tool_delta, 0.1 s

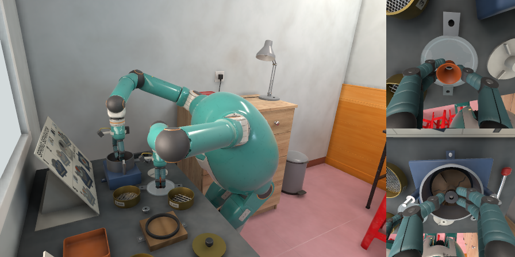R -308 465 954, 0 100 0, -47 0 88, 21, tips 0 -19 146, 12 19 146, -12 18 146. L -123 543 874, 0 100 0, -12 0 99, 18, tips 0 17 144, 12 -18 146, -12 -18 146. Base. Camera 1348, 1 33 95, 100 -2 0

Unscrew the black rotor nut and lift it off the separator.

R500500500500500500483t500518491i500487495m500487495 L500500501500500500504t500502500i500497500m500497500 B500500500
